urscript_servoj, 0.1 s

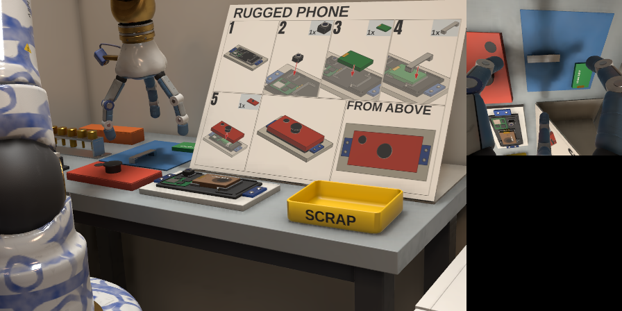R joints -39 25 -40 92 18 63 39, 547 75 72, 11 1 -99, 72 -69 7, 127, tips 0 -70 147, 62 36 147, -63 36 147. Torso joints 404. Camera -543 -471 329, 91 33 -26, 32 -94 -6
servoj([-0.6831, 0.4434, -0.7034, 1.6077, 0.3184, 1.0967, 0.6739])
rq_move(27)
set_thumb([0.000, -0.070, 0.147])
set_index([0.062, 0.036, 0.147])
set_middle([-0.063, 0.036, 0.147])
set_torso([0.404])

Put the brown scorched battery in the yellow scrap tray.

servoj([-0.7750, 0.2788, -0.7472, 1.7984, 0.2445, 0.8817, 0.7046])
rq_move(55)
set_thumb([0.000, -0.064, 0.147])
set_index([0.053, 0.030, 0.147])
set_middle([-0.054, 0.031, 0.147])
